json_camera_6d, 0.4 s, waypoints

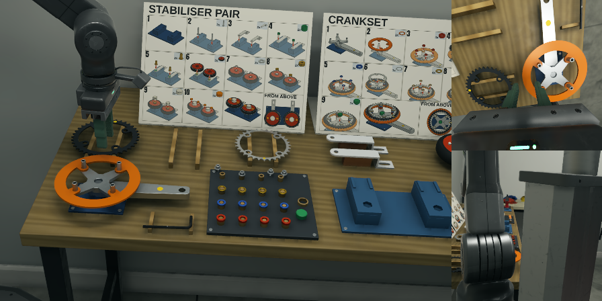R -249 -28 1128, -5 82 57, -10 56 -82, 33. Base. Camera 737, 5 -82 -57
{"arm": {"position": [-0.249, -0.028, 1.128], "rotation": [0.993, 0.098, -0.059, -0.104, 0.562, -0.821], "gripper": 0.033}, "base": [0.000, 0.000, 0.000]}

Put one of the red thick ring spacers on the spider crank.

{"arm": {"position": [-0.250, -0.028, 1.128], "rotation": [0.993, 0.101, -0.057, -0.105, 0.566, -0.817], "gripper": 0.033}, "base": [-0.037, -0.036, 0.070]}
